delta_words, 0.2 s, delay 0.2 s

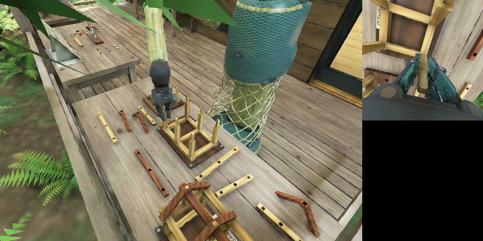R -83 621 693, 1 100 0, -82 1 -57, 19. Base. Camera 743, 0 69 72, 100 0 0

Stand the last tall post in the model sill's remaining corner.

R down 4 tipaway 0 open 19 B500500500
